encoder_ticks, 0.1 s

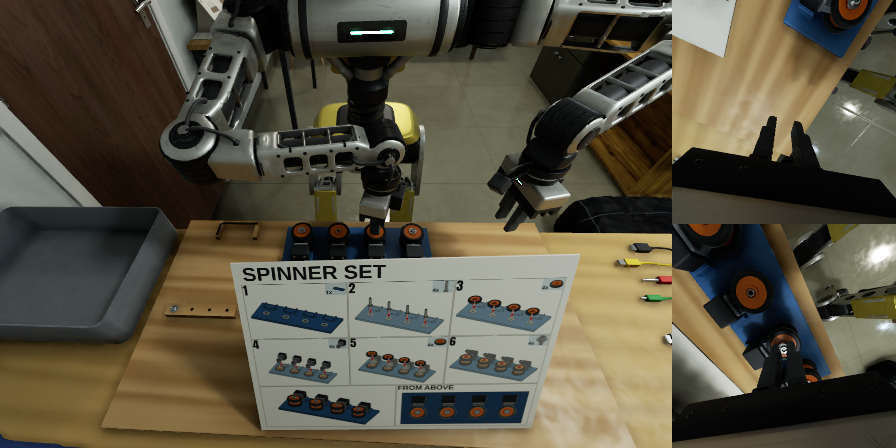R joints 74 13 -94 112 73 -89 -154, 302 19 83, 0 0 -100, -96 26 0, 9. L joints 97 73 -111 132 -97 78 163, 312 269 121, -1 -1 -100, -97 -24 1, 22. Torso joints 411. Base. Camera 701 -24 593, -62 -6 -78, -5 100 -4
2895,2191,975,3323,2878,1038,291,9,3154,2884,788,3552,942,2938,3898,22,411,0,0,2048

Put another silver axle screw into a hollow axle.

2894,2191,976,3323,2877,1037,302,0,3154,2884,788,3552,942,2938,3898,22,411,0,0,2048
